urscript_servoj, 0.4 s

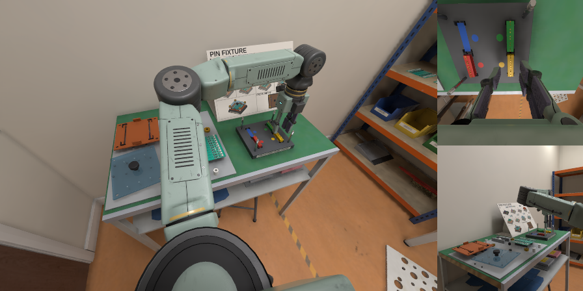R joints -7 108 89 89 71 91 -88, 651 -345 80, 0 0 -100, 10 -99 0, 37. Torso joints 556. Base. Camera 233 -15 503, 66 -13 -74, -19 -98 0
servoj([-0.1223, 1.8909, 1.5580, 1.5500, 1.2478, 1.5887, -1.5361])
rq_move(176)
set_torso([0.556])
set_base([0.000, 0.000, 0.0000])

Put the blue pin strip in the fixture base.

servoj([-0.2326, 1.9094, 1.4495, 1.5291, 1.2313, 1.6974, -1.0154])
